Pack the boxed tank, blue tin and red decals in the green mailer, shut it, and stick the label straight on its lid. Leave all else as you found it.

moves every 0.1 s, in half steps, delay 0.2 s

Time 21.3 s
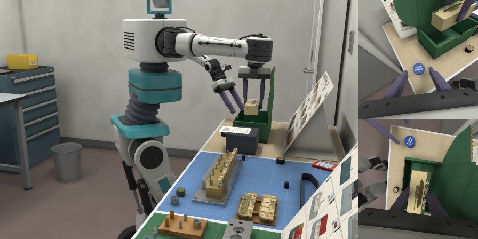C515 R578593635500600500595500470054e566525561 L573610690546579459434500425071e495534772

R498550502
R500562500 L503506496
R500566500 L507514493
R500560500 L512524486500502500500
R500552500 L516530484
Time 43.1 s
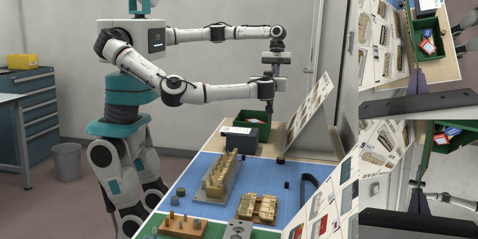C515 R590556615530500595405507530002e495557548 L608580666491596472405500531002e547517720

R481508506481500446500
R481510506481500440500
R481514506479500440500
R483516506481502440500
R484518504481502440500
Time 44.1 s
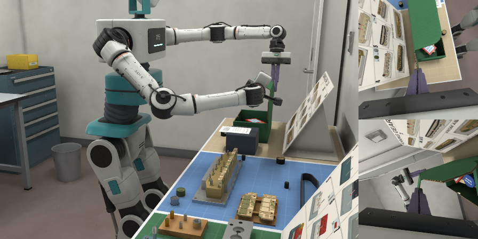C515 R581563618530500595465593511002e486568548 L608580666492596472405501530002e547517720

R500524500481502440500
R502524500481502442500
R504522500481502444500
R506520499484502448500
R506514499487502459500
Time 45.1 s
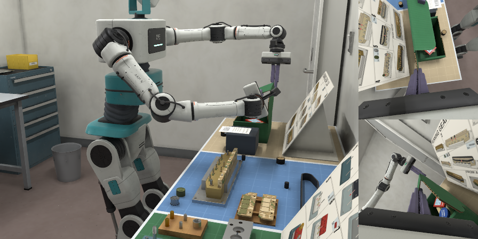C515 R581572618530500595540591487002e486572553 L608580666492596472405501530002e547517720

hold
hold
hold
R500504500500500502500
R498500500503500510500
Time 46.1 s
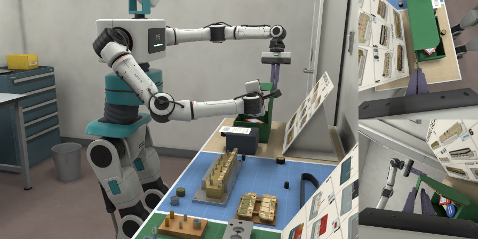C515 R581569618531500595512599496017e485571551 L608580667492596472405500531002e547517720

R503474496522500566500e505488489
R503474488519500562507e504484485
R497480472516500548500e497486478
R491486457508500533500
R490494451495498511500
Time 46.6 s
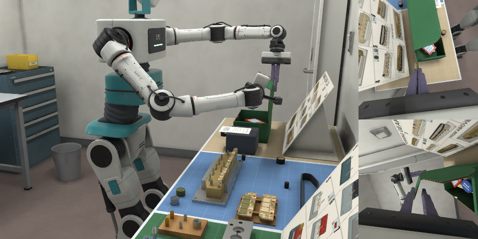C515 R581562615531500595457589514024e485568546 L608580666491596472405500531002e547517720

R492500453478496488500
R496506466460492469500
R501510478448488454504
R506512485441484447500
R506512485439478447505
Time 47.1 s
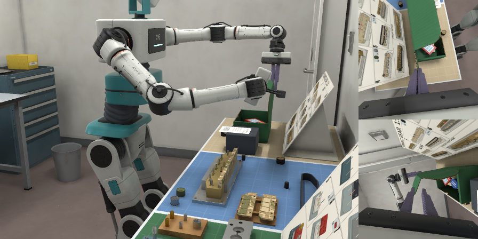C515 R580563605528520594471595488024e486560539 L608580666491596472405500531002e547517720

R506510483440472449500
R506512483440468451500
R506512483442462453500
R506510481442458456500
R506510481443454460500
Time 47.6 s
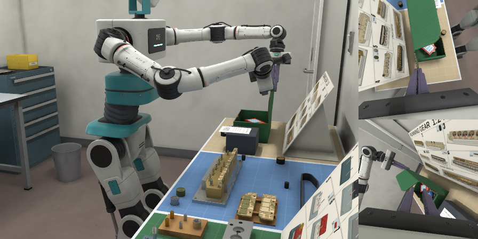C515 R581566600523558579526574438029e494546538 L608580666491596472405500531002e547517720

R504508481445448464500
R504508479446444468500
R505508477446440472500
R504508479451440478500
R504508483456442483500
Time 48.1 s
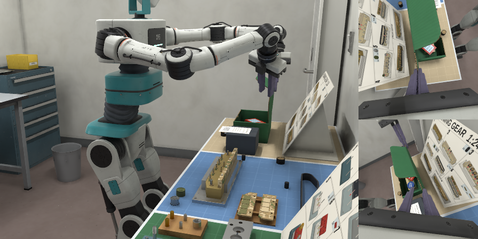C515 R583568594514586550577522440029e503531545 L608580666491596472405500531002e547517720

R505518487464454488500
R506528497475468493500
R505540505487484495500
R505542511
R503534508
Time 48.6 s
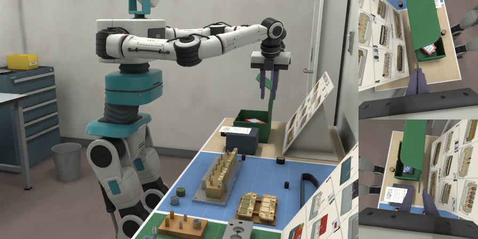C515 R584575593509596528595500470029e508526553 L608580666491596472405500531002e547517720

R503522506500500500471
R500510504
R500504502
hold
hold
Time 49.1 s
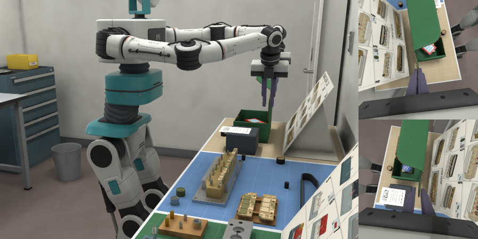C515 R585580594509596527595500470002e508529554 L608580666491596472405500531002e547517720

hold
R496500502500510500500 L496500500500490500500
R491500505500522500500 L490500501500478500500e492490531
R485500510500540500500 L482500502500460500500e482488552
R480500515500554500500 L474500501500446500500e475488563
R476500519500562500500 L470500498498438500500
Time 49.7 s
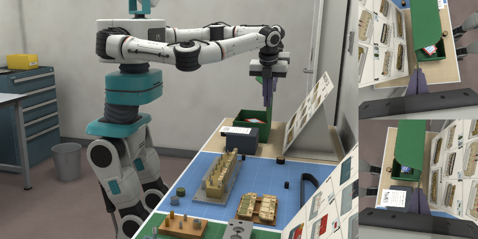C515 R583580594512596526591500459002e505530550 L606580667495596472402500519002e545516727

R477500523500566500500 L469500496498434502500
R481500526500566502500e496512498 L469500492500434502500
R483500528500566502500 L470500487500434502500
R487500530500568502500 L472500483498434502500
R490500531500566502500 L474500481498434502500
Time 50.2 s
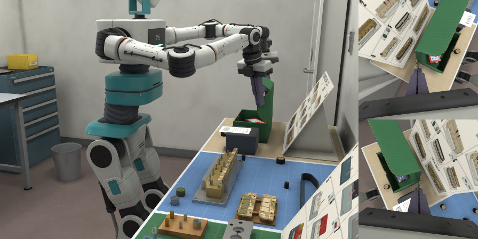C515 R577580600526595515552500414002e503534546 L598580666513596474408501460002e539513740

R492500531500564502500 L475500479498436502500e503480490
R496502531500562498500 L477502479498438500500e506480483
R495506529499556492500 L480504480495444495500e505488487
R493508525498548486500 L480508484492452487500e502496496
R486514522495536478500 L477514491489464479500e495502511
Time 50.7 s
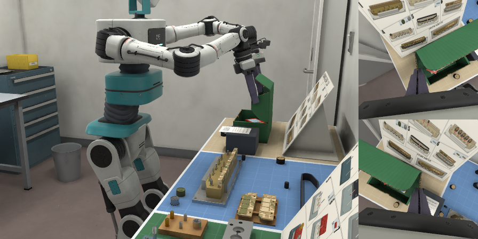C515 R575580608531595497493500400002e507534555 L592580660527595485448501414002e539508737

R482520516492526471500 L475520497487474471500
R479526513490516463500 L476526503484484464500
R479532509487508459500e493520495 L477532507485492459500
R479534507487504457500e498504496 L479536507485496459500
R480536504485502456500e505492507 L481538506485498457500
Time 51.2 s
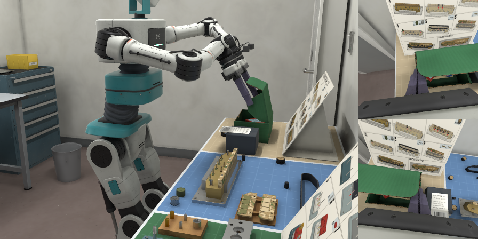C515 R571585613554582482468501405002e507540556 L585585659555582484472500404002e537514743

R482538504485502456500e513488525 L483538506487500457500
R486536504487502459500e517492540 L487536506487500461500
R490526503490502469500e517490542 L492526503491500471500
R494516501494502481500e517482538 L496516500494500483516
R498508500497502490500e511486523 L498508500
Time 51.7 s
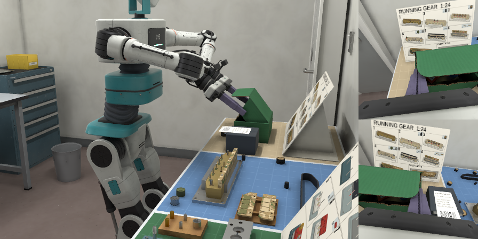C515 R566595615582551474468503405002e510537562 L580595660583550475472498404002e536531744

L500502500500500500500
hold
hold
L500500500
L498500500
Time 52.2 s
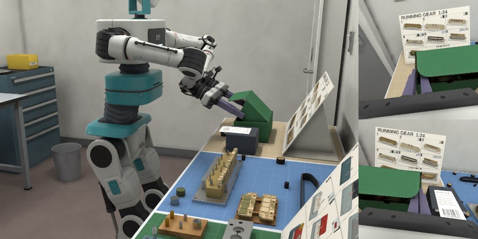C515 R565596615584546472467503406002e511535565 L580596660585545474472498404018e536533744

L490494503
L481490508
L476484521
L474482535500500500509
R500500500 L490486550506504503500
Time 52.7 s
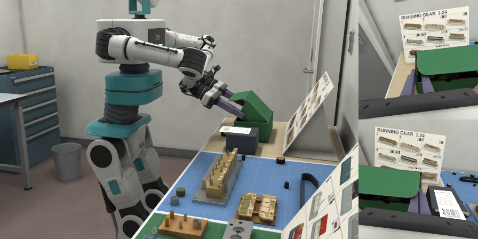C515 R565596615584546472467503406002e511536565 L577595662585545474472498404018e534533747

L511492555515508508520e440472570
L523494544530516519500
L528494529543524525518
L528490517550532530500
L526490515552536534511
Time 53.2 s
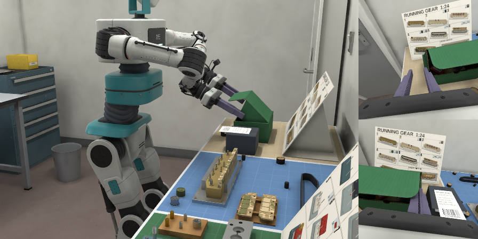C515 R565596615584546472467503406002e511535565 L578592674578558475463511408047e522523760

L523488511551542536500
L522488512547546539511
L522488512543548541500
L520486512539552542510
L513486505533554542500
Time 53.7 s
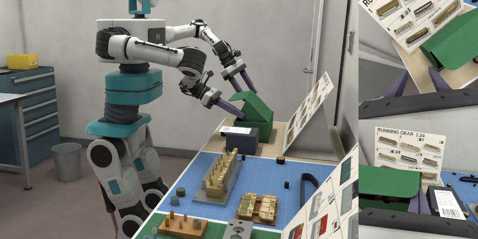C515 R565596615584546472467503406002e511535565 L585588678546588485426529440070e528508753

L503486496528556545512
L492488483524556546500e550484411
L480488470518558546521e549492402
L475486461514556547500
L474482451507552545500
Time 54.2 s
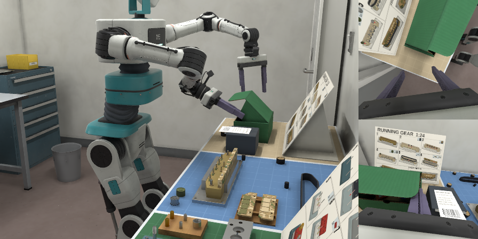C515 R565596615584546472467503406002e511536565 L587584676501600499400501492102e541503732

L472478435504540536500
L470474419503526522500
L471474407501514510500e508496412
L474476402e501492421
L477490410500500500500e498500430
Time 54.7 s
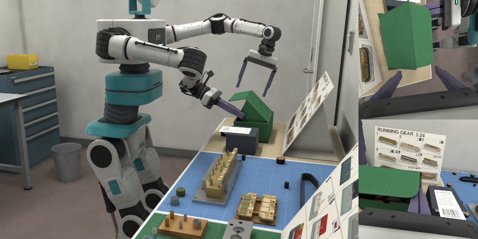C515 R565596615584546472467503406002e511535565 L579578658470595510409468528113e548506704

L479508424e497510442
L486518449e497510462
L492522471
L497514488
hold
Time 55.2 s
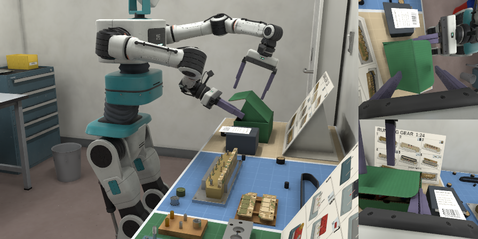C515 R565596615584546472467503406002e511535565 L573579639469595510410467529113e547508689

hold
L502500500
hold
L500504500
L500508500
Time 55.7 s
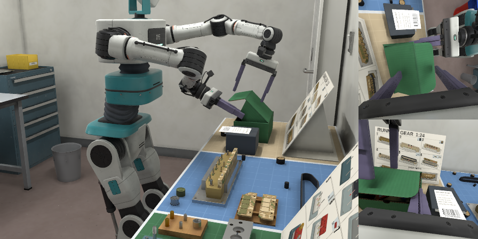C515 R565596615584546472467503406002e511535565 L573580638469595510410468529113e547508689

L502516500
L506524499
L506526499500502500500
L504520498
R500500500500500500516 L502512500
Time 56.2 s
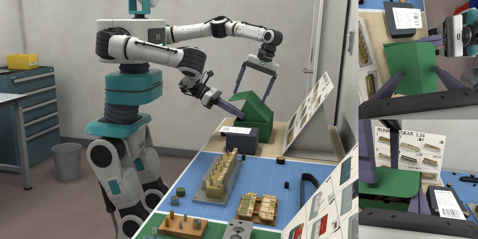C515 R565596615584546472467503406002e511535565 L574584637469595510410468529113e548511688

L500506500
hold
hold
hold
hold
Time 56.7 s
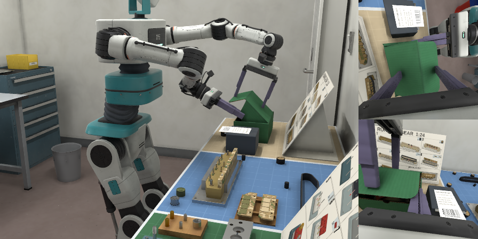C515 R565596615584546472467503406017e511535565 L574586637470595510410468530113e548512688

R496498502
R487492506e503492508
R474486501e505480507
R463482492e506466503
R457484479504498502503e503454488 L500502500500500498480
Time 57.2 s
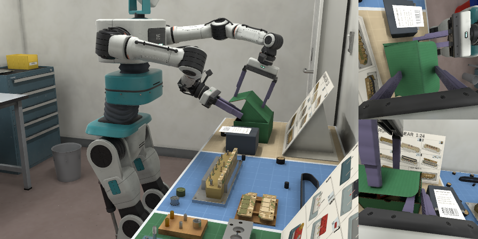C515 R562595616584546472467503406018e511533566 L574586637469595510410468530113e548511688

R461492462517496506500e490444453 L500504500498500496500
R465504456534496512506e472456413 L502506500497500492469e500488520
R466512466553496520500e443474376 L502510500496500486500e501480528
R467512478565498524503e419486361 L504510500494500483476
R466510484572502526500e397498363 L504512500494500481500
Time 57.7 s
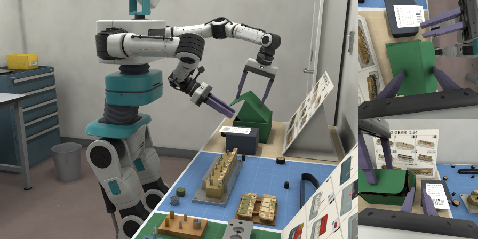C515 R552594607581558487469523408024e505522548 L575587637476597508408475530083e548509692

R466506488574506525503e382504375 L506510499494500481488
R464506486573512524500e368534393 L508508497494500483500
R464504484575518519500e354560411 L508508497494500487500
R468504482574524515500e349574433 L510508497496500486500
R474502481564524511500e366562458 L510506499497500488500
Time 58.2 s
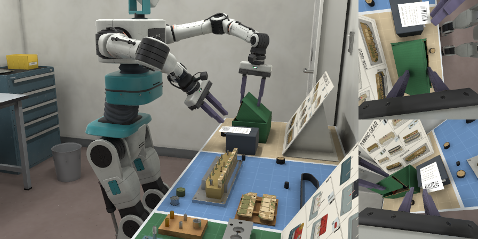C515 R542595603567569527452568445030e472529517 L576589637493600502405493531061e548505700

R482504484545516503500 L506504499497500492500
R491504491530512498500 L504504500498500496500
R493506495526510499500e447530498 L504506500500500496500
R493506493526510499500e436546504 L502506500500500496500
R491506491526510499500e430550508 L502506500498500496503
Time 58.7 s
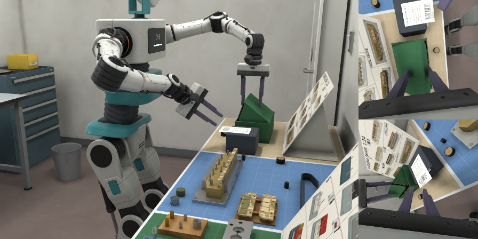C515 R537596600570557543443581485030e448540511 L577590636500600500405500531061e547504703

R495510491526510499500e435552516 L500506500497500494500
R499516490524510497500e442550519 L500508500497500490500
R501518490524510497500e448546522 L498510502497500490500
R503518492522508497500e456540521 L496510502497500488500
R507518491514506498500e476530517 L494514503496500484500
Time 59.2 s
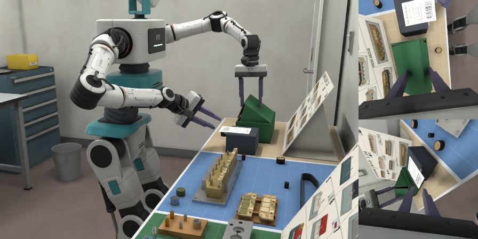C515 R536599597575545549444582510030e431553515 L577591636507600497405508531065e547503706

R507516495e491520511 L492518503496500484500
R506508497502500500500 L491522505496500486500
L489526505497500490500
R502502500 L489528505498500496500
L489526505500500500500
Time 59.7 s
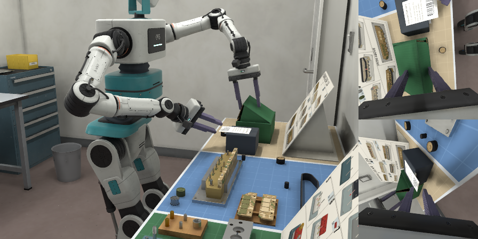C515 R537602596576541550445582517030e428557517 L576593637523597492408524530068e546500710

L489526505
hold
L491526505503500506508
hold
hold
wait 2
